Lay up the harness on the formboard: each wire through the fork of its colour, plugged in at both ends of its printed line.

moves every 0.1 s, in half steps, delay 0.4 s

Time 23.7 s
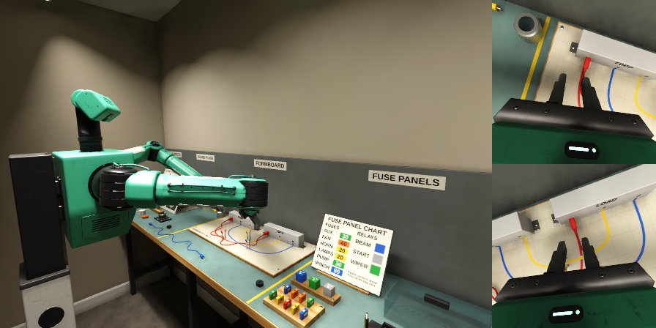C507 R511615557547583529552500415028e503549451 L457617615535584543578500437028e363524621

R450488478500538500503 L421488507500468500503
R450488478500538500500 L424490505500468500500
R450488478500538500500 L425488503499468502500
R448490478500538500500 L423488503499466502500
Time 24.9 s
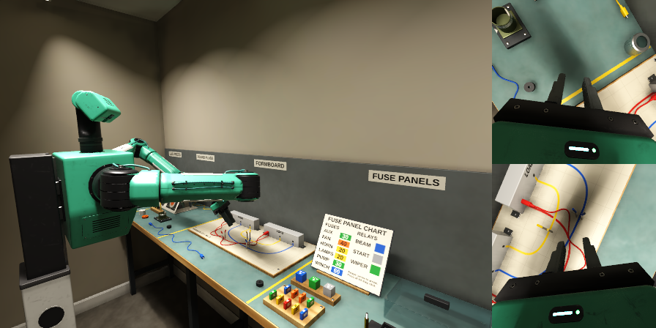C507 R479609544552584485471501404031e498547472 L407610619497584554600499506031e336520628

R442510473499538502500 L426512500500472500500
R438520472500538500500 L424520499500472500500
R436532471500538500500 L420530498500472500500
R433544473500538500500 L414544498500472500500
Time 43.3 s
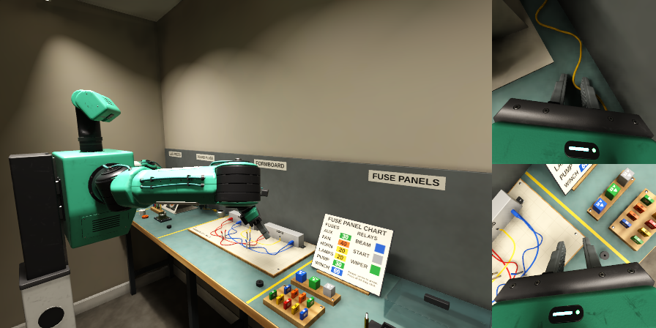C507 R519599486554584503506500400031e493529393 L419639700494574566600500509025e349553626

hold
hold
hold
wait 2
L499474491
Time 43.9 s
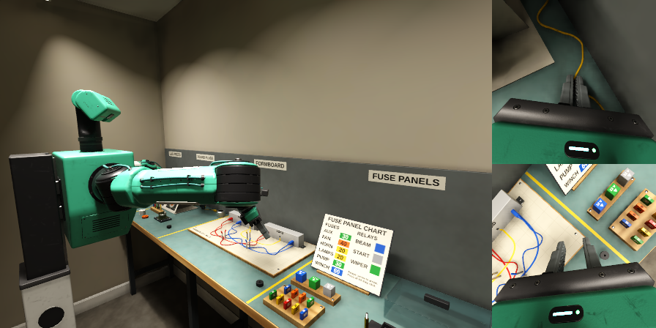C507 R519599486554584503506500400031e493529393 L419639700494574566600500509003e349552626

L497448484500502500500
L493424478
L491416476500502500500
L493412470
L496414463
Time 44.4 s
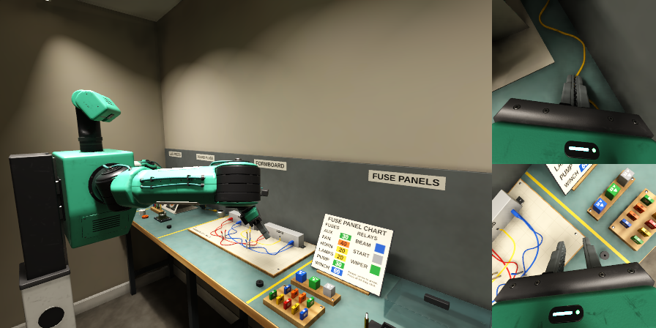C507 R519599486554584503506500400031e493529393 L419637700494574567600500508002e348551626

L500416451
L503418442500498500500
L507418431500496500500
L509424420
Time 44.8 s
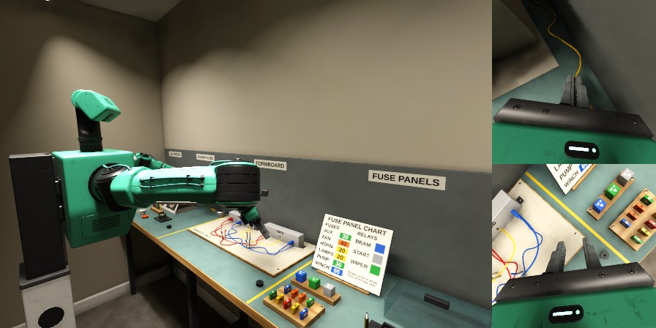C507 R518599486554584503506500400031e493529393 L418621695495574567600500507002e340541629

L510434410500494500500
L509444406500492500500e517466493
L508456399499490502500
L507466394497490501500
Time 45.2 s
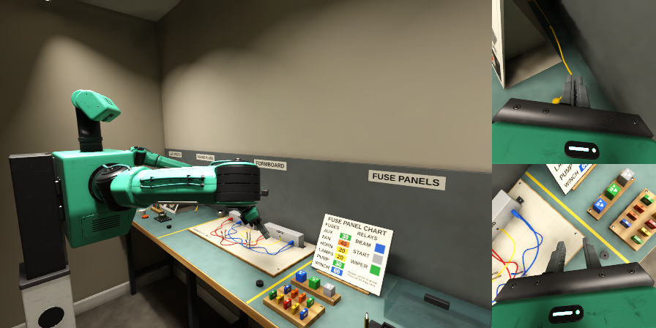C507 R519599486554584503506500400031e493529393 L419603683495574567600500508002e335531630

L506476392498490499500
L504484391498488499500
L501490386498488499500
L501494386498488499500
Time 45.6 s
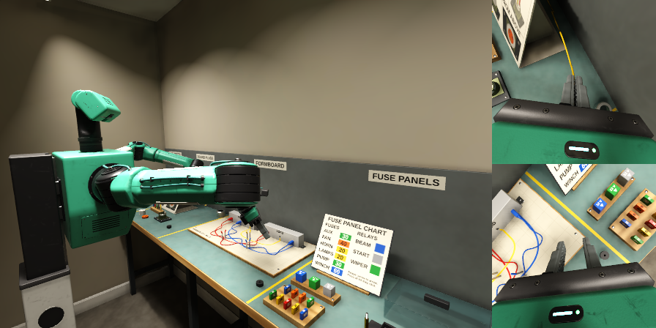C507 R518599486554584503506500400031e493529393 L421592666492574567599500512002e336524629

L503496387498488499500e559490482
L501498388497486501500e569468473
L501498388497486501500e574448462
L501498388498486499500e575446456
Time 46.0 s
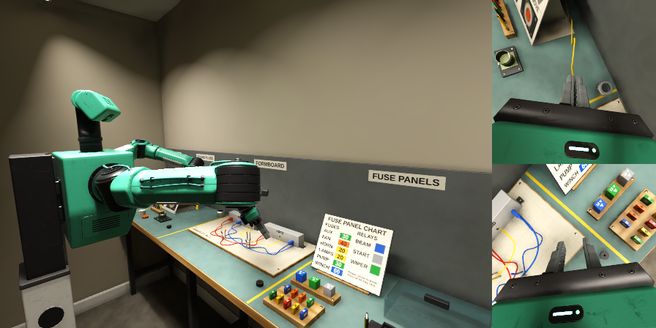C507 R519599486554584503506500400031e493529393 L422587640487575565598500520002e343521627

L501498388498488499500e573456453
L501500388498488499500e575460448
L501504388498486499500e577468444
L502510391498486499500e573484447
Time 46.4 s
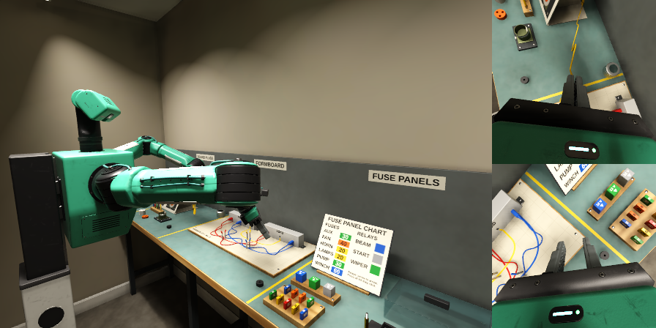C507 R519599486554584503506500400031e493529393 L423587619482575563596500528002e356515622

L502518391496486499500e577484438
L503524393496484499500e575494437
L506532396496484499500e572518445
L508540397496484499500
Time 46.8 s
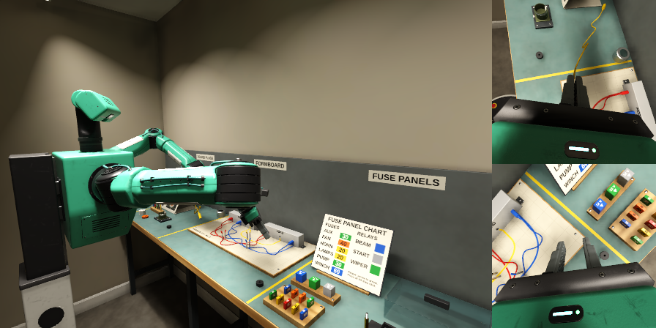C507 R519599486554584503506500400031e493529393 L424587592476576561592499538002e371505611

L507546401496482499500
L506552405496482499500
L504558421496486499500
L499564441497490497500
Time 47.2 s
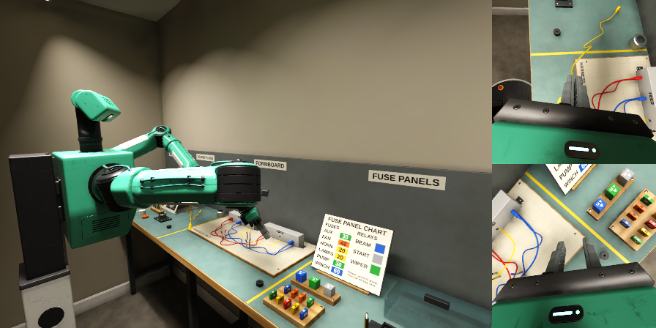C507 R519599486554584503506500400031e494529393 L426592569469577556588500548002e387505598

L493570472499494497500
L486574497
L483574511
L480572514e500554513
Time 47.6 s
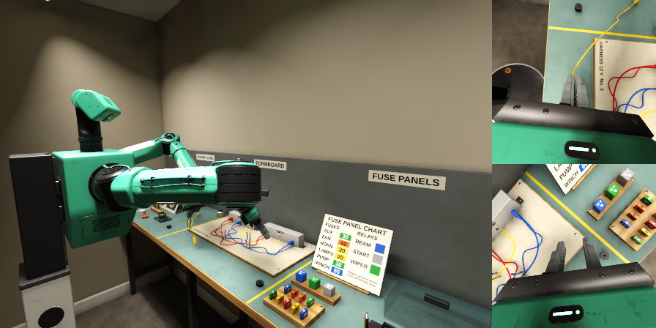C507 R519599486554584503506500400031e494529393 L428603549463578551581500558002e400515588

L480566516e497554514
L478560516
L478554516
L481544512
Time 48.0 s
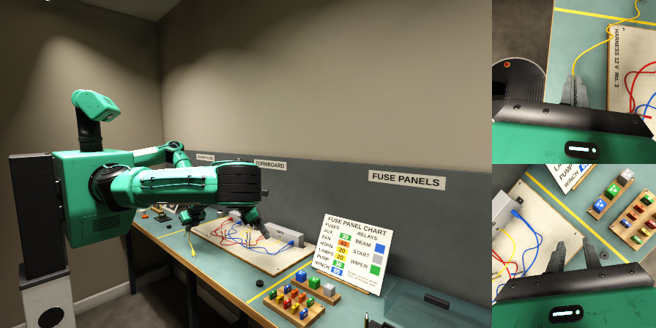C507 R519599486554584503506500400031e494529394 L426619547462578549580500561002e404526586

L489526509
hold
hold
hold
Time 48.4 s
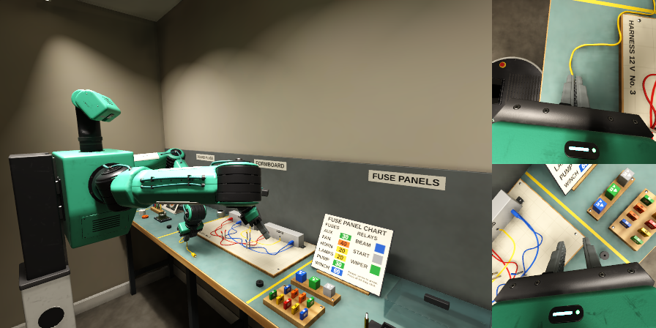C507 R519599486554584503506500400031e494529393 L422632550463579549580500560002e404535588

hold
hold
L497498501
hold
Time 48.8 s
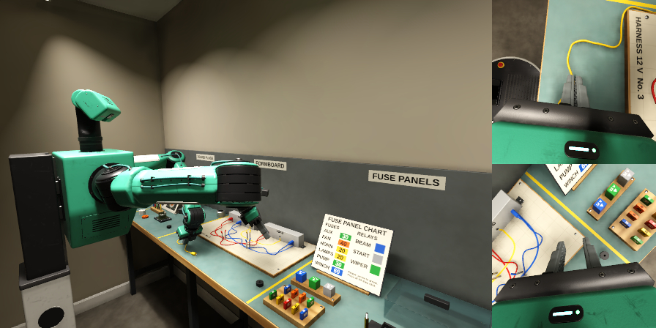C507 R519599486554584503506500400031e494529393 L421636551463579549580500560002e403538588

hold
hold
L496498501500500500526
hold
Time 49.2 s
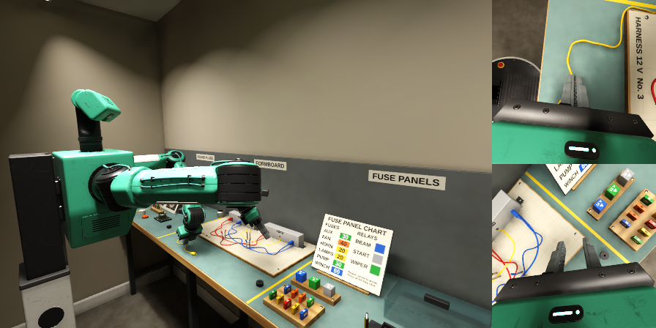C507 R519599486554584503506500400031e494529393 L421636551463579549580500560002e403537588

hold
hold
R492498504500502500500 L499488504
R483502507500504500500 L499466510
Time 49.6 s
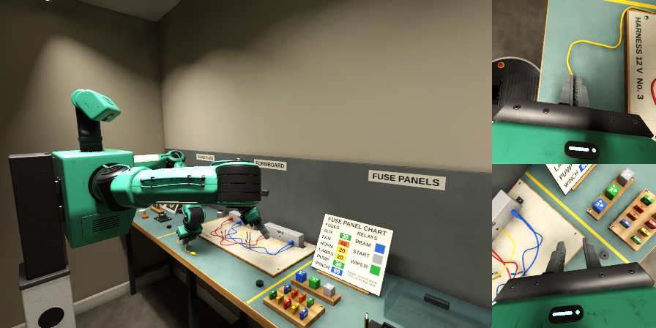C507 R519599486554584503506500400031e494529393 L420636551463579549580500560015e403537589

R467506516500510500500 L496444524
R448508527500516500500 L496428541498502499500
R434508536498522499500 L496430566498508499500
R422510541498526499500 L495448587498514499500
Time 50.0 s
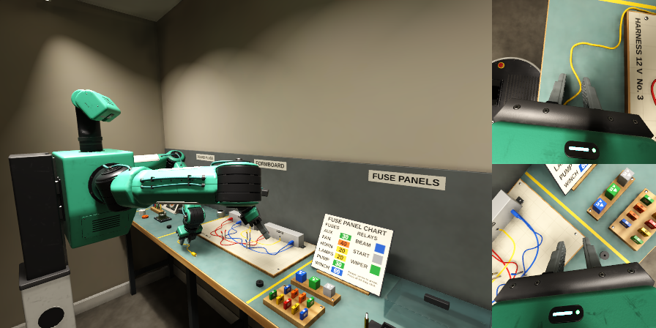C507 R518599486554584503506500400031e494529394 L420635551463579549580500560028e403537589

R417510545500530500500e529494612 L496468602498518499500
R415510544500532500500e523498622 L497480607498518499500
R413510544500532500500e516504624 L496484609498520499503
R411512543500532500500 L496486609499520497500
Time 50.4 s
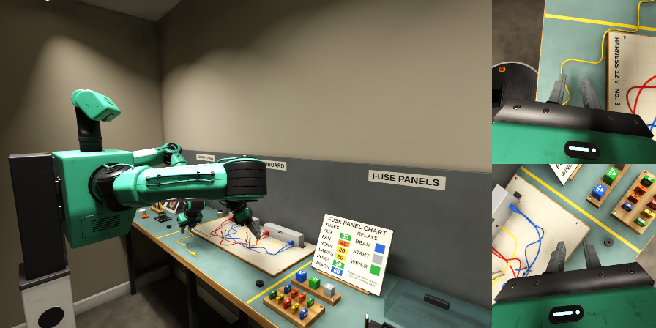C507 R509602491554584497495500400031e498528405 L420622560464579549581500558028e396526596

R410512545500532500500 L497490607499520497500
R410512547500530500500e491508628 L499490608498520499500e423504550
R409516549500530500500e480496631 L497496607498520499500e421522551
R409520549499530502500e470490629 L496500609496520499500e417536550
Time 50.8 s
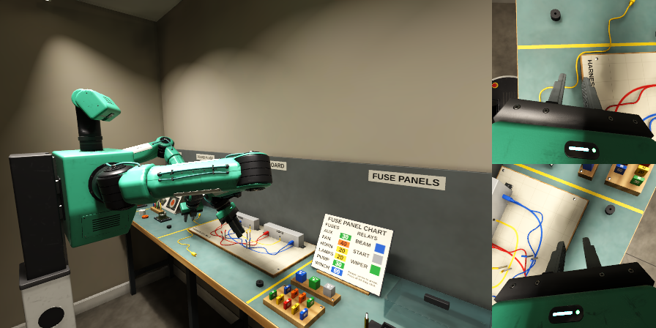C507 R491604501553584485472500404031e503528430 L420617582472580552588501547031e383518607

R409522549499528502500e464496623 L497504607499518497500e425530540
R409526549500526500500e461518613 L498508603499518497500e437522529
R410532547500526500500e458538602 L499514599498518499500e440536528
R410534545500524500500e451528597 L499520595498516499500e450540523
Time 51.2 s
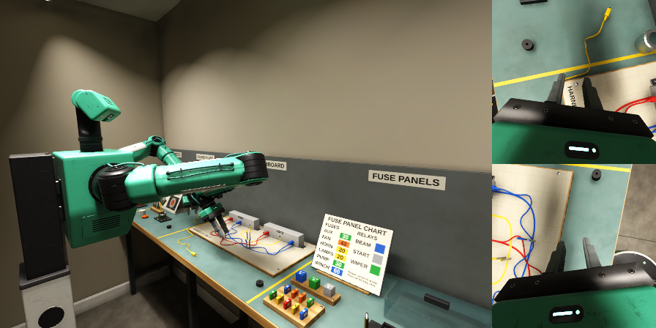C507 R472608510548584474452501413031e502529457 L420615605480582554594501533031e366518618

R411536548500520500500e442514599 L497526594499514497500
R413536548502520501500e443526586 L498526590499514497500
R422534541502518501500e451540568 L499522582499514497500
R438528531502514501500e460538549 L499518563500512500500e476534509
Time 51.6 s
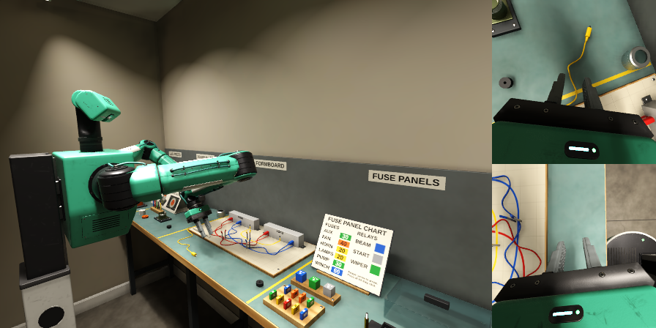C507 R455613520543584465437500422031e493532482 L420617626488583555598501521031e351524625

R461516520502510501500 L501508539e483536507
R481508506 L499506515500502500500e495524502
R496500499
hold
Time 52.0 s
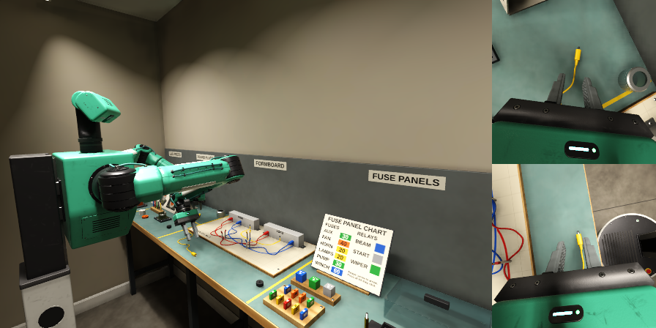C507 R436621530537583459425500433031e482538501 L419623646494584554599500511031e343529628

hold
L499498497
hold
R501500496 L499498496
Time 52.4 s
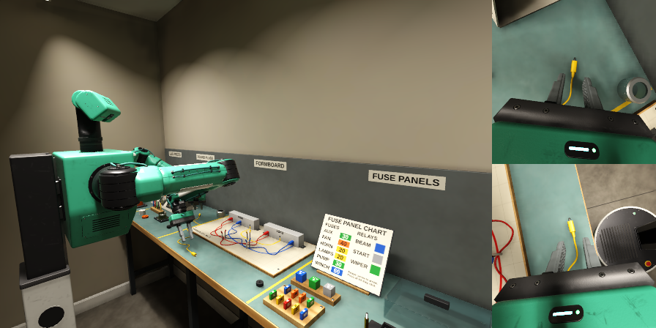C507 R429624534534584457422500438031e478541505 L419625654496584554600500507031e340533629

L500498494
hold
hold
hold
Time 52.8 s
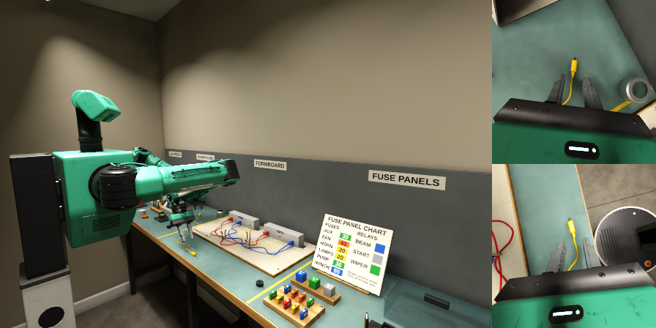C507 R429624534534584457422500438031e478541505 L419625654496584554600500507031e340533629

R506512489500498500500 L501512504500498500500
R515530480500496500497 L500526511500496500496
R524544472500494500500 L500540517502496501500
R528550469500494500500 L499542521503496499500
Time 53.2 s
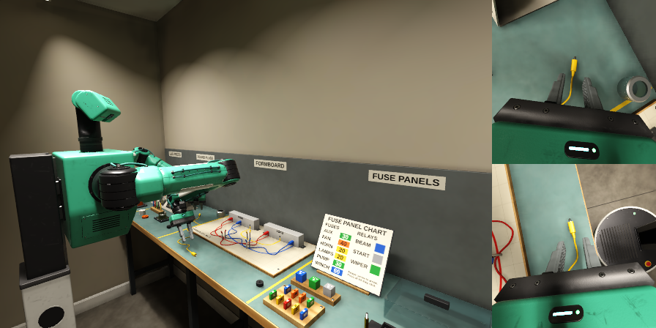C507 R429624534534584457422500438031e478541505 L419625653496584554600500507031e340533629

R522544472500494500500 L498540518501494498500
R516534478 L499530515
R508518488500498500500 L500516506500498500500
R502506494
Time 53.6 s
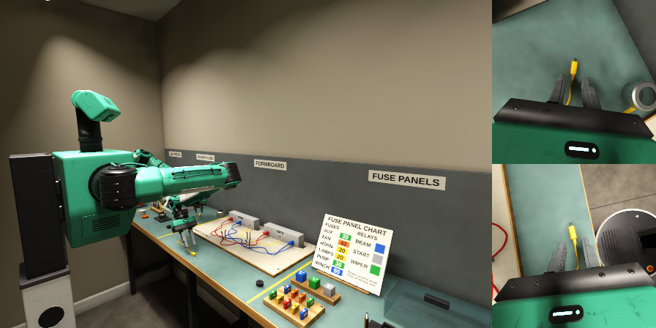C507 R433631530535584458424500435028e480544503 L419632656495584554600500509027e342537629

hold
hold
R499500496500500500497
R499500496500500500497
